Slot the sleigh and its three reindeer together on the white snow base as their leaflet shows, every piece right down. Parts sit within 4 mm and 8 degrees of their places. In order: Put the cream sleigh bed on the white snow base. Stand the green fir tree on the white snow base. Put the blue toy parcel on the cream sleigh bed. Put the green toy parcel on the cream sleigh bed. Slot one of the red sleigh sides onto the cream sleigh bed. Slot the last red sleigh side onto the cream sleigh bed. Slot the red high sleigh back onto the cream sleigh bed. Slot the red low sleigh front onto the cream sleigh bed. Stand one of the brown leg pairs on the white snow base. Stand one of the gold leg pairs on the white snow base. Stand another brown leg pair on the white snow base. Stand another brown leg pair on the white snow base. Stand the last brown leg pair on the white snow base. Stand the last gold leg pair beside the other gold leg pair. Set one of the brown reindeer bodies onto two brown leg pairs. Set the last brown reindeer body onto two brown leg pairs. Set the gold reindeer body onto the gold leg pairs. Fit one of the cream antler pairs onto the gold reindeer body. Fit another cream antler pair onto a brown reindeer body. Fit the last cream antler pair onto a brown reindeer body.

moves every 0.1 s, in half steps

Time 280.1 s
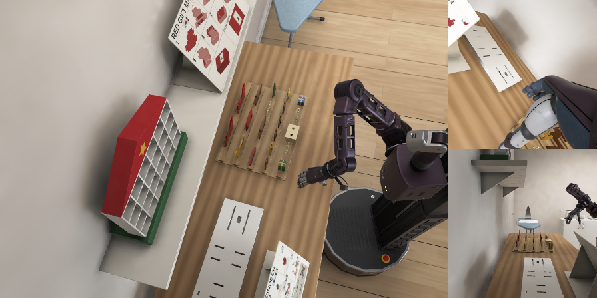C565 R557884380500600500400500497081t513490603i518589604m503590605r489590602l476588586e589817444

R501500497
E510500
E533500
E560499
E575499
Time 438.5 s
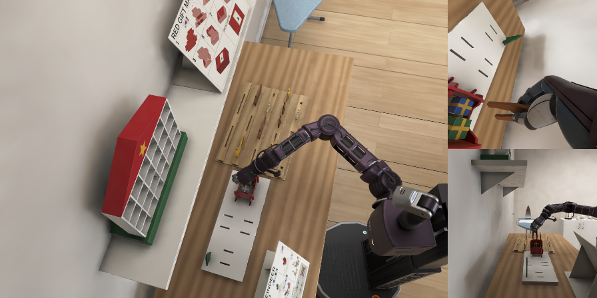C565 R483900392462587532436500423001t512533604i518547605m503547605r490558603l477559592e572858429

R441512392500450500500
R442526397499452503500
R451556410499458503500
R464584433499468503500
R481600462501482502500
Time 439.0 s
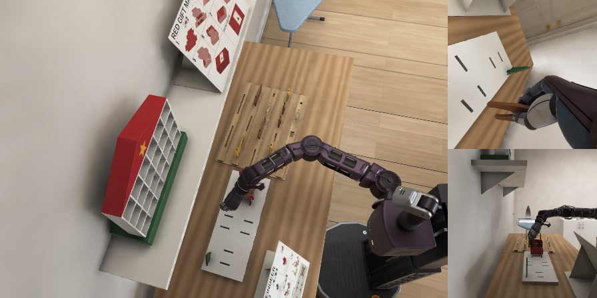C565 R469910367452587515469500405001t512533604i518547605m503547605r490558603l477559592e556868410

R494600485
R502582499e494542487
R503560498e499532491
R502532499500500500500e501518494
Re501506497
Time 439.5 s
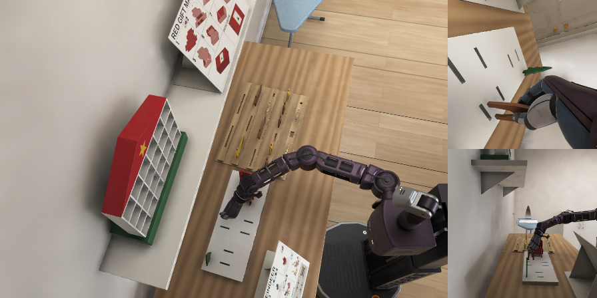C565 R468929366452587514472500404001t512533604i518547605m503547605r490558603l477559592e555878406

hold
hold
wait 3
R504498499
hold
hold
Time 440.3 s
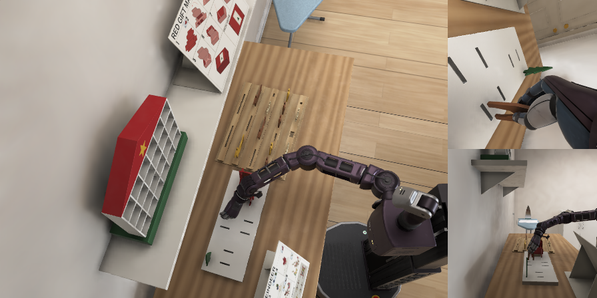C565 R469929366452587514472500404001t512533604i518547605m503547605r490558603l477559592e555878406

hold
R500508500501498502500
R498516504501496502500
R498516504
hold
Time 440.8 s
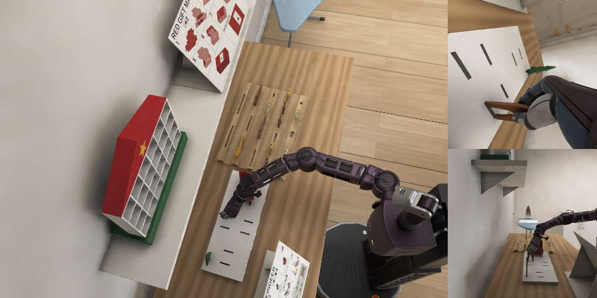C565 R468932367451586513474500404001t512533604i518547605m503547605r490558603l477559592e555880406

hold
hold
R503498498
R504500499498500501500
hold
R503502498
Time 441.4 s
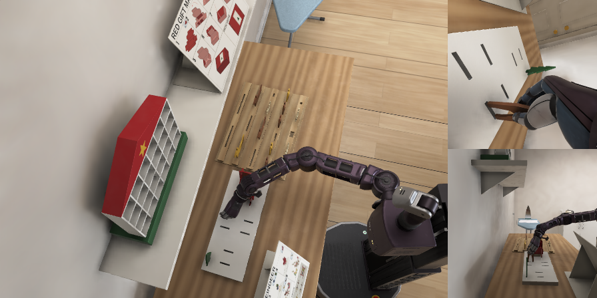C565 R468932367451586513474499404001t512533604i518547605m503547605r490558603l477559592e555881406

R503502498
R503504498
R502506499
R501506497
R501506497
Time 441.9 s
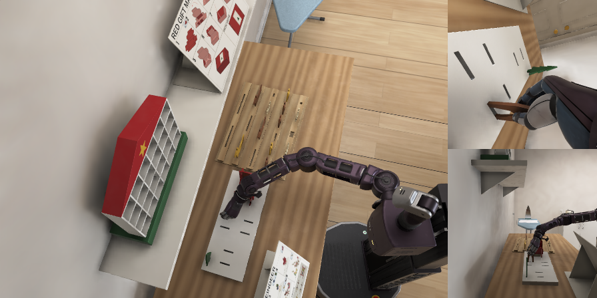C565 R468934367451586513474499404001t512533604i518547605m503547605r490558603l477559592e555882406

R503506498
R503506498
R502508499
hold
hold
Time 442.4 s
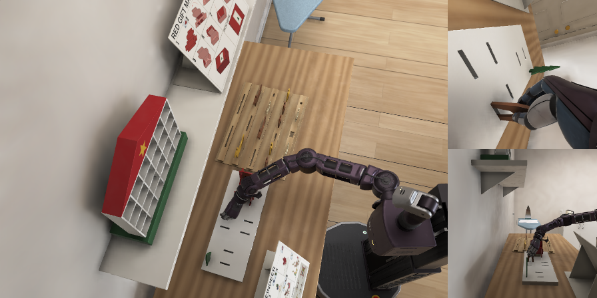C565 R468936367451586513474499404001t512533604i518547605m503547605r490558603l477559592e555883405

hold
Rt497493500i500506500m500507500
Rt496484499i499508500m500508499
Rt498484498i498508500m500508499
Rt499488499i500508499m500508500
